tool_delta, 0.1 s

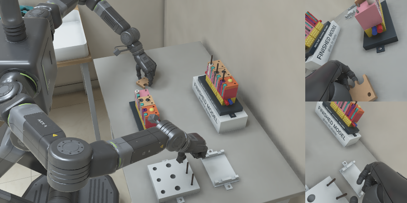R 115 913 714, 0 100 1, 81 -1 59, 16, tips 17 25 107, 17 68 108, 6 44 74, -10 40 66, -21 39 59. L -45 1021 1247, 0 100 1, -71 0 70, 34, tips 15 -12 124, 15 -77 125, 6 -44 70, -10 -40 62, -21 -39 56. Base. Camera 1037, -1 68 73, 100 1 0

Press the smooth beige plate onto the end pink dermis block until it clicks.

R500500500500500500503t499495500i500497499m500499500r500500500l500500500 L503496480500500506485t501478497i501520496m500500498r500500497l500500498 B500500500
